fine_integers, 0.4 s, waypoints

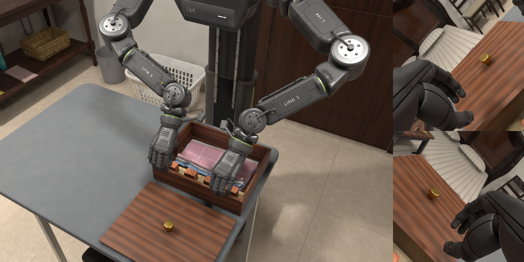R 559 103 111, 13 2 -99, 98 16 14, 20, tips 13 23 105, 18 55 105, 3 56 105, -11 56 102, -23 57 92. L 558 268 111, 13 -1 -99, -98 15 -13, 20, tips 13 -23 104, 17 -55 105, 4 -56 105, -10 -56 102, -23 -58 92. Base. Camera 1116 509 848, -66 -37 -66, -49 87 0
55917,10256,11130,19767,23196,1543,1950,1259,2337,10464,1766,5526,10537,333,5569,10526,-1072,5561,10195,-2337,5703,9150,55769,26827,11100,-19843,23107,-1498,1991,1285,-2280,10425,1721,-5510,10480,354,-5551,10500,-1025,-5600,10250,-2349,-5774,9168,0,0,0

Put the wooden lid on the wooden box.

55382,10265,11459,19735,23166,1591,1969,1260,2273,10442,1766,5570,10574,330,5562,10529,-1098,5572,10168,-2337,5662,9208,55224,26845,11430,-19818,23077,-1545,2010,1232,-2218,10395,1724,-5502,10480,356,-5535,10495,-1023,-5606,10247,-2344,-5792,9170,2159,1,0
